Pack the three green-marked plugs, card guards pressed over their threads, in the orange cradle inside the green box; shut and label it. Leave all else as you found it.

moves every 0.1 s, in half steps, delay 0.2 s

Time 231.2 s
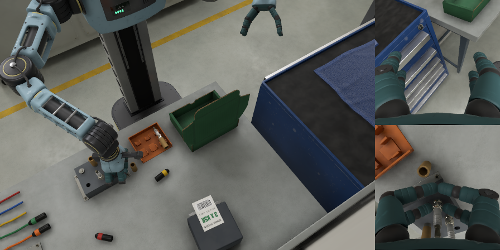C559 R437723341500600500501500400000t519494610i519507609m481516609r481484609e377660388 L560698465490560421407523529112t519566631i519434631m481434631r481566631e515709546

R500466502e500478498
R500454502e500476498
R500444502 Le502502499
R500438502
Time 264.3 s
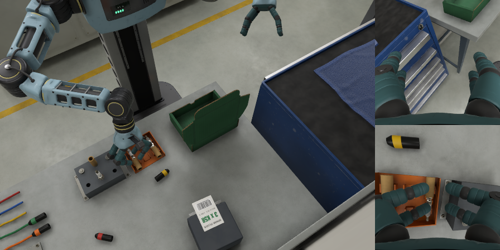C559 R445721348502593463424477439021t519481609i519518609m481519609r481481609e370662389 L560698465490560421407523529112t519566631i519434631m481434631r481566631e515709546

R399440475544518499500
R410448480540516498500
R426456483532514498500
R455472491519510499500
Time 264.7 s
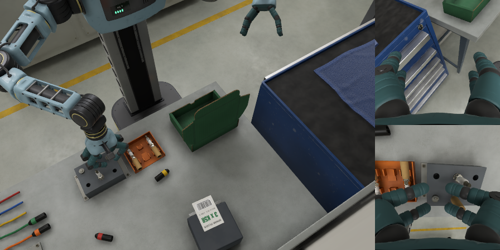C559 R428710344500599486418492444021t519481609i519518609m481519609r481481609e362658391 L560698465490560421407523529112t519566631i519434631m481434631r481566631e515709546

R476486496
hold
hold
hold
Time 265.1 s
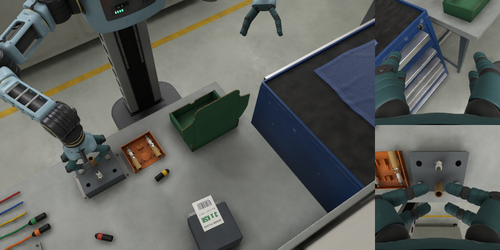C559 R419705342501600500414501449021t519481609i519518609m481519609r481481609e360656392 L560698465490560421407523529112t519566631i519434631m481434631r481566631e515709546

R500534500t500497500i500503500m500503500r500497500e502500499
R498564500e505510497
R498574500e502518500
R498558500500500500500
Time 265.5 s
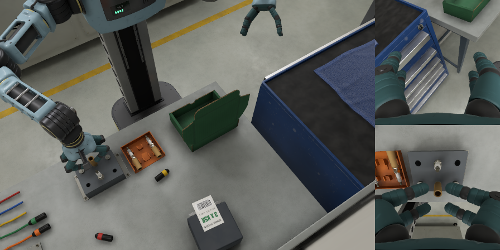C559 R419706342501600500414501449022t519481609i519519609m481519609r481481609e360656392 L560698465490560421407523529112t519566631i519434631m481434631r481566631e515709546

R498534501
hold
hold
hold
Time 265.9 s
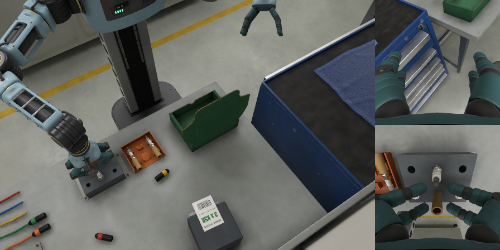C559 R418717342500600500414501449027t519478609i519521609m481522609r481478609e360658392 L560698465490560421407523529112t519566631i519434631m481434631r481566631e515709546

hold
Rt500505500i500495500m500495500r500505500
hold
Rt500505500i500495500m500495500r500505500
Rt500505500i500495500m500495500r500505500
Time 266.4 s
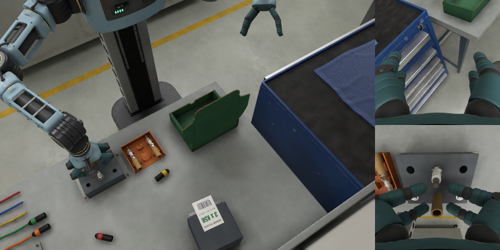C559 R418717342501600500414501449025t519479609i519520609m481521609r481479609e360659392 L560698465490560421407523529112t519566631i519434631m481434631r481566631e515709546

Rt500505500i500495500m500495500r500505500
Rt500505500i500495500m500499500r500501500
Rt500505500i500495500r500499500
Rt500505500i500495500r500499499
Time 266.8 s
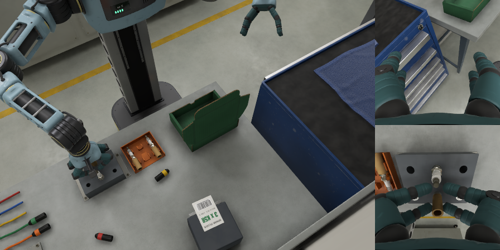C559 R418717342501600500414501449012t519486609i519514609m481515610r481485610e360659392 L560698465490560421407523529112t519566631i519434631m481434631r481566631e515709546

Rt500505500i500495500m500500499r500500499
Rt500505500i500495500
Rt500500499i500499499m500497499r500503499
Rt500501498i500497497m500494497r500505497
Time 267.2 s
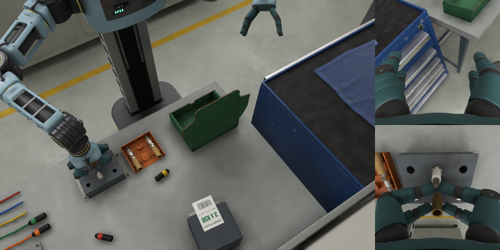C559 R418717342501600500414501449000t519493609i519508609m481516610r481483610e360659392 L560698465490560421407523529112t519566631i519434631m481434631r481566631e515709546

R500494502t500500498i500499497m500496498r500503498
R500484502i500498498m500496498r500504498
R500468502i500500499m500498499r500502499
R500448502
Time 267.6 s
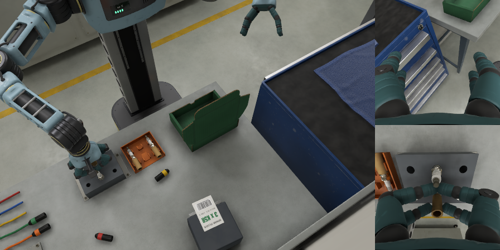C559 R418717342501600500414501449000t519493608i519507608m481514609r481485609e360659392 L560698465490560421407523529112t519566631i519434631m481434631r481566631e515709546

R517444496
R547452485
R581470475t500501499i500497498m500495497r500505497
R603486466t500503498i500495497m500493496r500507496
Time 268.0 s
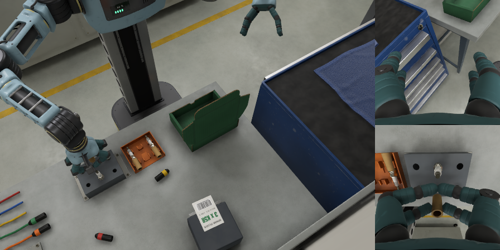C559 R419710342501600500414501449000t519493608i519507608m481514609r481484609e361657392 L560698465490560421407523529112t519566631i519434631m481434631r481566631e515709546

R614496465
R614502465t500500501i500500501m500498499r500502499
R595524474i500501500
R560560484
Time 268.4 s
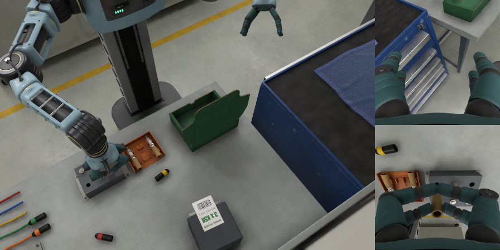C559 R437706335500600501414501449000t519494608i519506607m481514609r481485609e378655387 L560698464490560421407523529112t519566631i519434631m481434631r481566631e515709546

R529590493t500500499i500499499
R507606498t500501499i500498499m500497498r500503498
R500596500t500502498i500496497m500494496r500506496
R498574501t500503498i500495497r500507496
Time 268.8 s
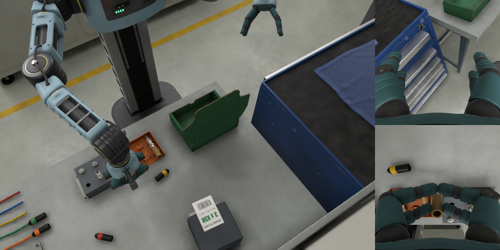C559 R447714333500600501414501449000t519493608i519508608m481514609r481485609e394658387 L560699465490560421407523529112t519566631i519434631m481434631r481566631e515709546

R498548501t500499500i500499500m500498499r500502499
R498528501t500499500
R498514501
R498506501t500501500
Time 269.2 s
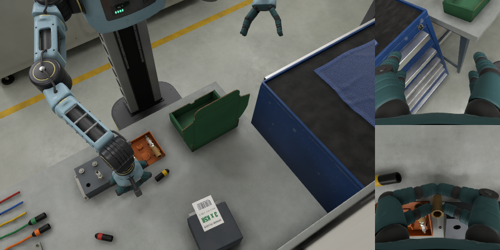C559 R448728332500600501414501449000t519494608i519506608m481514609r481485609e395664388 L560698465490560421407523529112t519566631i519434631m481434631r481566631e515709546

Ri500499499m500497498r500503498
Rt500503498i500497497m500494496r500506496
Rt500501500i500500499m500498499r500502499
Rm500498499r500502499
hold
Rt500496500i500503500m500500499r500500499
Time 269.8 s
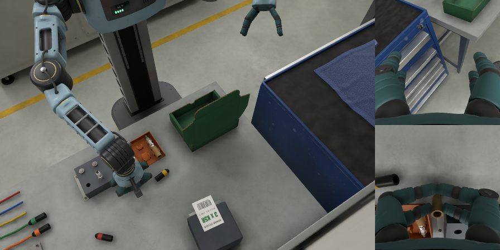C559 R448730332501600500414501449000t519493608i519507608m481514609r481485609e396665388 L560698465490560421407523529112t519566631i519434631m481434631r481566631e515709546

Rt500490501i500509501m500504500r500497500
Rt500486501i500513501m500507500r500494500
Ri500511501
hold
hold
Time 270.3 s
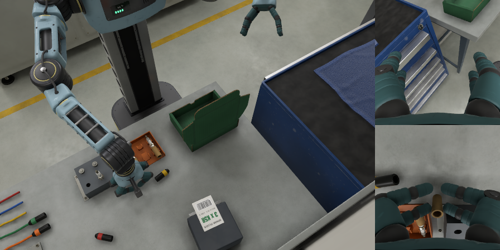C559 R447730332501600500414501449009t519487609i519512608m481516609r481483609e396665388 L560698465490560421407523529112t519566631i519434631m481434631r481566631e515709546

hold
R498496501i500501500
R498474501
R498448501
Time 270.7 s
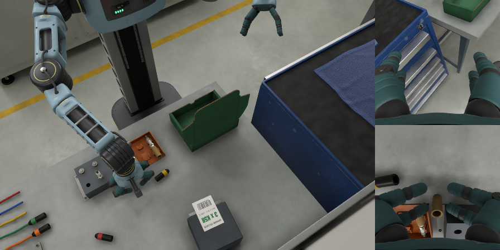C559 R447730332501600500414501449026t519479610i519521609m481521609r481478609e396665388 L560698465490560421407523529112t519566631i519434631m481434631r481566631e515709546

R498418501
R493400502
R475406502
R452422500
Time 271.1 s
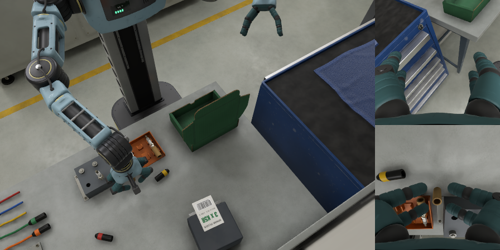C559 R447721332501600500414501449027t519479610i519522609m481521609r481478609e394662388 L560698465490560421407523529112t519566631i519434631m481434631r481566631e515709546

R422452497
R400474496
R398490495
R412496497
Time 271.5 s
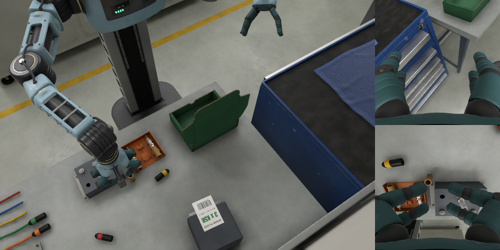C559 R439709332501600500414500449027t519479610i519522609m481521609r481478609e387656387 L560699465490560421407523529112t519566631i519434631m481434631r481566631e515709546

R445498499
R473498499
hold
hold
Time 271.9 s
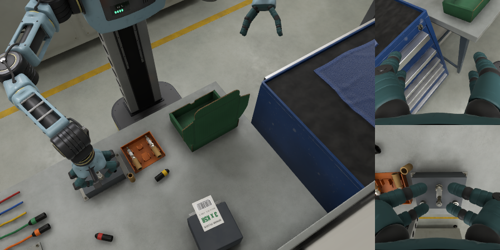C559 R426708331501600500414501449027t519479610i519522609m481521609r481478609e374656388 L560698465490560421407523529112t519566631i519434631m481434631r481566631e515709546

hold
hold
R498540501
R500576502
R500588500
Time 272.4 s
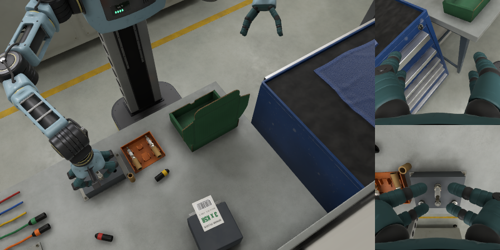C559 R425708331501600500414501449027t519479610i519522609m481521609r481478609e374656388 L560698465490560421407523529112t519566631i519434631m481434631r481566631e515709546

R500572500
R498544501
hold
hold
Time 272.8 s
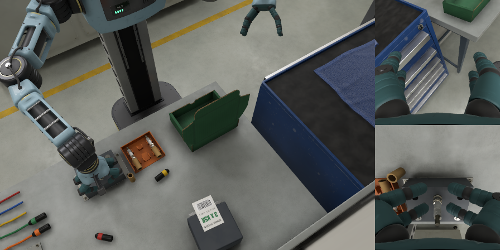C559 R425720331500600500414501449027t519479609i519522609m481521609r481478609e375661388 L560698465490560421407523529112t519566631i519434631m481434631r481566631e515709546

hold
hold
Rt500505500i500495500m500495500r500505500
hold
Rt500505500i500495500m500495500r500505500
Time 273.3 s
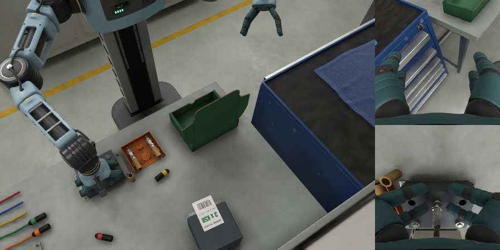C559 R425723331501600500414501449027t519479609i519522609m481521609r481478609e374662388 L560698465490560421407523529112t519566631i519434631m481434631r481566631e515709546

Rt500505500i500495500m500495500r500505500
Rt500505500i500495500m500495500r500505500
Rt500505500i500495500m500495500r500505500
Rt500505500i500495500m500500499r500499500
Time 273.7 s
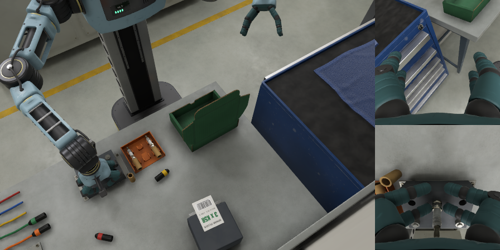C559 R425723331501600500414501449017t519484609i519517609m481517609r481483609e374662388 L560698465490560421407523529112t519566631i519434631m481434631r481566631e515709546

Rt500505499i500495500m500501499
Rt500505499i500495500r500499499
Rt500505500i500495500
Rt500499500i500500499m500499499r500501499
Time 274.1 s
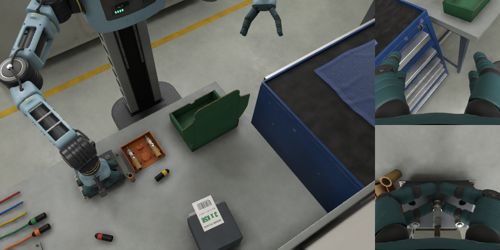C559 R425723331501600500414501449003t519491609i519510609m481515609r481484610e374662388 L560698465490560421407523529112t519566631i519434631m481434631r481566631e515709546

Rt500503497i500494495m500492495r500508495
R500496502t500501498i500498497m500496498r500504498
R500486502t500506495i500490492m500488492r500512492
R500474502t500504497i500493495m500492495r500508495
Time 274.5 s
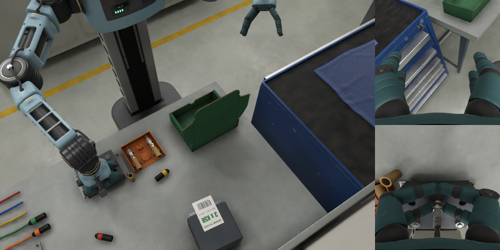C559 R425723331501600500414501449000t519494608i519507608m481514608r481485608e374662388 L560698465490560421407523529112t519566631i519434631m481434631r481566631e515709546

R500460502t500501500i500498499m500497499r500503499
R500448502t500498501i500502501m500499500r500501500
R500440502i500502500
R500436502
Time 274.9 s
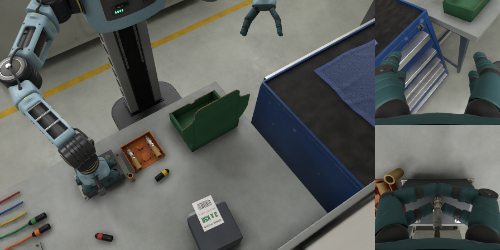C559 R425720331501600500414501449000t519494608i519506607m481513608r481486608e374661388 L560698465490560421407523529112t519566631i519434631m481434631r481566631e515709546

R500438502t500503497i500496496m500494495r500507495
R506444501t500509492i500486488m500484487r500516487
R532468506t500514486i500480479m500477477r500523477
R560494507t500510491i500484485m500480482r500520482
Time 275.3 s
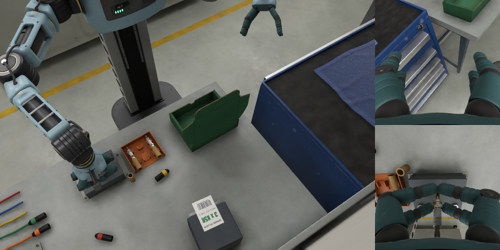C559 R425710331501600500414501449000t519493608i519507607m481514609r481486609e374657388 L560698465490560421407523529112t519566631i519434631m481434631r481566631e515709546

R584518509t500506494i500489490m500484487r500516487
R593530509t500503497i500494494m500488491r500512491
R586530509t500500499i500498497m500492494r500508494
R570526509t500497501i500503501m500497498r500503498
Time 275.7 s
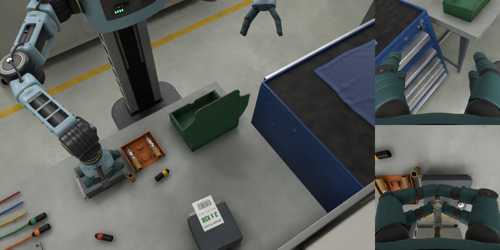C559 R433707331501600500414501449000t519495606i519505605m481512608r481487608e381656387 L560698465490560421407523529112t519566631i519434631m481434631r481566631e515709546

R544516507t500496503i500506503m500499500r500501500
Rt500497502i500505502
Rt500502499i500498498m500494496r500506496
Rt500509492i500487489m500484487r500516487
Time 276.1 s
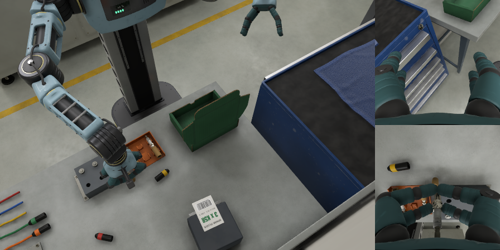C559 R447712332500600501414501449000t519492607i519508606m481514609r481486609e393657387 L560698465490560421407523529112t519566631i519434631m481434631r481566631e515709546

Rt500514486i500480479m500477477r500523477
Rt500511490i500484484m500479478r500522478
Rt500507494i500490491m500482484r500518484
Rt500504497i500494495m500486488r500515488
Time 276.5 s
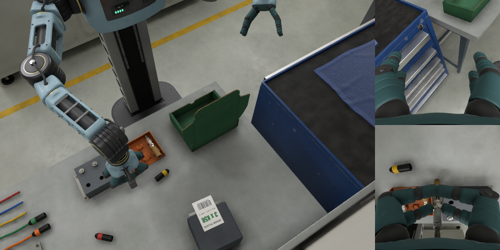C559 R447712333501600500414501449000t519495604i519504602m481512608r481487608e393658387 L560698465490560421407523529112t519566631i519434631m481434631r481566631e515709546

Rt500501499i500498498m500489492r500511492
Rt500498502i500502502m500494496r500506496
Rt500495503i500506504m500498499r500502499
Rt500495503i500507504m500499499r500501499
Rt500499500i500501501m500495497r500505497
Rt500509494i500489491m500485489r500515489
Rt500515487i500480481m500478479r500522479
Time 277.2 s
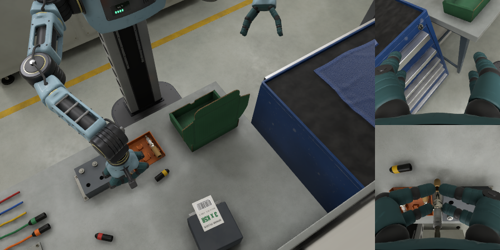C559 R447712333501600500414501449005t519489607i519510606m481514609r481486609e393658387 L560698465490560421407523529112t519566631i519434631m481434631r481566631e515709546

Rt500513488i500482481m500477476r500523476
Rt500508493i500488489m500480480r500520480
Rt500505496i500492493m500483485r500517485
Rt500502498i500496496m500487489r500513489
Rt500499500i500500499m500491493r500510493
R499504504t500496503i500504503m500495497r500505497
R499512504t500494504i500508505m500499500r500501500
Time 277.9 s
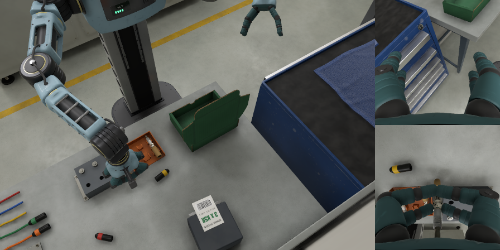C559 R447712333501600500414501449000t519494604i519505602m481513608r481487608e393658387 L560698465490560421407523529112t519566631i519434631m481434631r481566631e515709546

R499518504
R498522501t500504497i500495496m500489492r500511492
R498524501t500513489i500483485m500480482r500520482
R498526501t500516486i500479479m500477476r500523476
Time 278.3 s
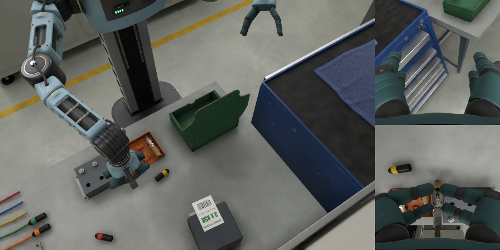C559 R447714333501600500414501449006t519488608i519511606m481514609r481486609e393658387 L560698465490560421407523529112t519566631i519434631m481434631r481566631e515709546

R500530502t500509492i500487488m500479479r500521479
R500532502t500506495i500491493m500482484r500518484
R498532501t500503498i500495496m500485488r500514488
R498526501t500500499i500499499m500489492r500511492
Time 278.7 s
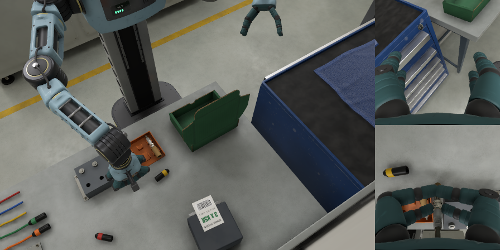C559 R448719333501600500414501449000t519494604i519504602m481512608r481487608e393660388 L560698465490560421407523529112t519566631i519434631m481434631r481566631e515709546

R498518501t500497502i500503502m500494496r500506496
Rt500495504i500508505m500498499r500502499
Rt500495504i500508505m500499500r500501500
Rt500501500i500501501m500494496r500506496
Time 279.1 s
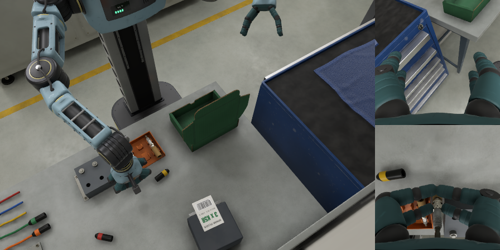C559 R448724333501600500414501449000t519492605i519506603m481513608r481486608e394662388 L560698465490560421407523529112t519566631i519434631m481434631r481566631e515709546

Rt500509492i500488490m500484487r500516487
Rt500515486i500479479m500477477r500523477
Rt500512489i500482483m500478477r500523477
Rt500507494i500489491m500481482r500519482
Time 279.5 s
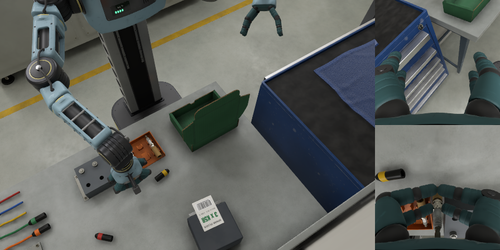C559 R447724333501600500414501449000t519494604i519505602m481513608r481487608e394663388 L560698465490560421407523529112t519566631i519434631m481434631r481566631e515709546

Rt500504497i500493495m500484487r500516487
Rt500502498i500496496m500486488r500514488
Rt500495501i500504500m500492493r500508493
Rt500485504i500516505m500502499r500498499
Rt500480505i500522507m500508501r500492501
Rt500486503i500517505m500508501r500492501
Rt500494501i500509502m500507501r500493501
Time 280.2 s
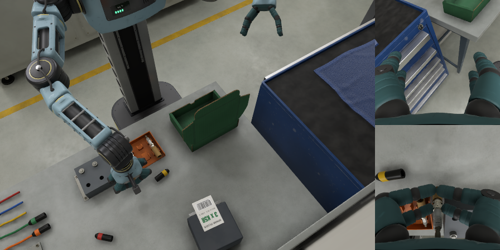C559 R447724333501600500414501449005t519488606i519509603m481514608r481486608e394663388 L560698465490560421407523529112t519566631i519434631m481434631r481566631e515709546

R498502501t500500501i500502501m500503501r500497501
R498510501t500501500
R498520501t500502500i500499501r500501500
R498526501i500498500m500499500r500501500
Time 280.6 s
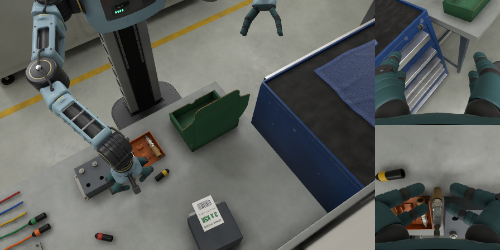C559 R447724333501600500414501449033t519475609i519524608m481521609r481478609e394663388 L560698465490560421407523529112t519566631i519434631m481434631r481566631e515709546

R498528501
R500526502t500501500
R499524504t500501500i500499500
R499520504
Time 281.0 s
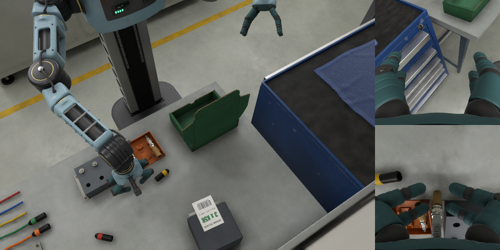C559 R447728333501600500414501449030t519477609i519523609m481521609r481479609e395664388 L560698465490560421407523529112t519566631i519434631m481434631r481566631e515709546

R498522501t500501500i500499500
R498528500t500501500i500499500
R499532498
R497532497
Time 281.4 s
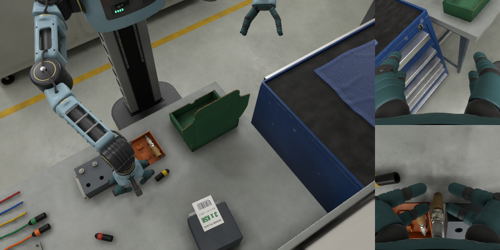C559 R448730333501600500414501449028t519478609i519522609m481521609r481479609e396665389 L560698465490560421407523529112t519566631i519434631m481434631r481566631e515709546

R496534499
hold
R499528498
R497510497
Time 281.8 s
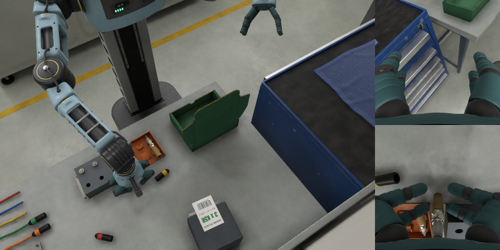C559 R447730333501600501414501449027t519479609i519521609m481521609r481479609e397666389 L560698465490560420407523529112t519566631i519434631m481434631r481566631e515709546

R497488497
R497470497
R498458500
R497462503
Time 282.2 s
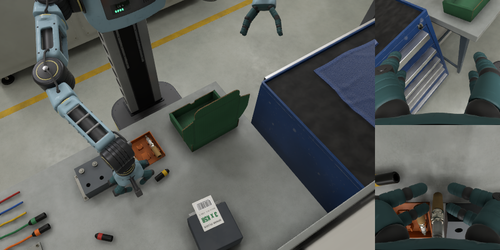C559 R447730333500600502414501449026t519479609i519521609m481521609r481479609e397665389 L560699465490560421407523529112t519566631i519434631m481434631r481566631e515709546

hold
hold
R500498500
hold
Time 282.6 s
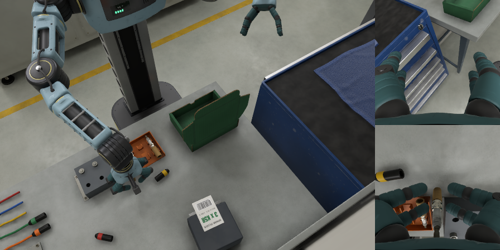C559 R447724333501600500414501449026t519479609i519521609m481521609r481479609e394663388 L560698465490560421407523529112t519566631i519434631m481434631r481566631e515709546

hold
Rt500502500i500498500m500497500r500502500
Rt500505500i500495500m500495500r500505500
Rt500505500m500495500r500505500
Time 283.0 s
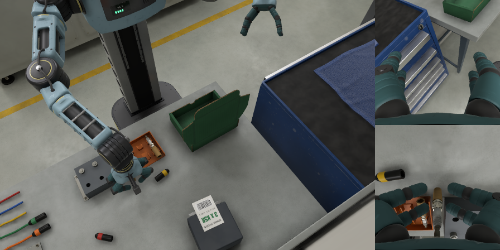C559 R448724333501600500414501449026t519479609i519521609m481521609r481479609e394663388 L560698465490560421407523529112t519566631i519434631m481434631r481566631e515709546

Rt500505500i500495500m500495500r500505500
Rt500505500i500495500m500495500r500505500
Rt500505500i500495500m500495500r500505500
Rt500505500i500495501m500500499r500499500
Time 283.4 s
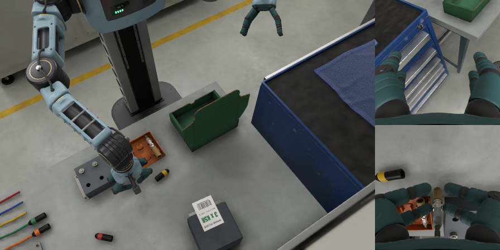C559 R448724333501600500414501449015t519485609i519516609m481515609r481484609e394663388 L560698465490560421407523529112t519566631i519434631m481434631r481566631e515709546

Rt500505500i500495500m500501499r500499499
Rt500505500i500495500
Rt500505500i500495500
Rt500504500i500495500
